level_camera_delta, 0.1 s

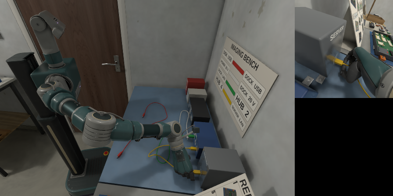R 194 664 329, 43 90 -8, -5 -6 -100, 0, tips 17 38 105, 19 53 107, 6 44 63, -10 42 56, -22 42 51. Base. Camera 1509, -1 59 81, 100 1 0

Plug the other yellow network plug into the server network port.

R502500500500500500501t502515492i503485491m500500500r500501499l501499501 B500500500
